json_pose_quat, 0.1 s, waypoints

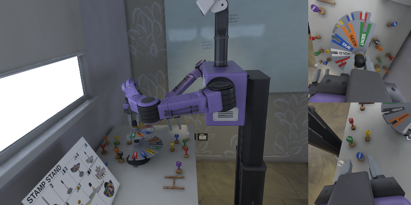R 299 -228 93, -18 63 -75, 96 27 0, 49. L 504 4 227, -1 0 -100, 100 3 -1, 31. Base. Camera 186 1148 730, 16 -94 -31, -99 -15 -7
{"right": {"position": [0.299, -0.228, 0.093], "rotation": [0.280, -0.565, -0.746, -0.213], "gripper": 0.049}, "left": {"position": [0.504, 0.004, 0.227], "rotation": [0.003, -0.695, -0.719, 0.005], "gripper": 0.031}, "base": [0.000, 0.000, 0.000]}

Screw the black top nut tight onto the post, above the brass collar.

{"right": {"position": [0.299, -0.229, 0.093], "rotation": [0.279, -0.565, -0.748, -0.210]}, "left": {"position": [0.504, 0.002, 0.226], "rotation": [0.000, -0.699, -0.715, 0.001], "gripper": 0.000}}
